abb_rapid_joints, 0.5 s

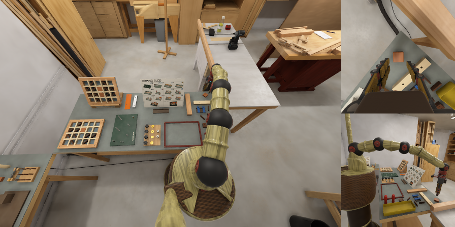R joints 28 75 9 34 0 62 30, 769 -390 948, 0 1 -100, -85 -53 0, 54. Torso joints 416. Base. Camera 49 170 1891, 48 -11 -87, -22 -98 0
MoveAbsJ [28.0,75.1,8.8,33.6,0.4,62.3,29.8], vmax, fine, tool0;
g_MoveTo 54.0;
Set_torso [416.2];
Set_base [0.0,0.0,0.0];

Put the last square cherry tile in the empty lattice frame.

MoveAbsJ [28.7,82.6,4.4,26.6,0.2,65.7,29.3], vmax, fine, tool0;
Set_base [-0.1,-0.2,0.0];
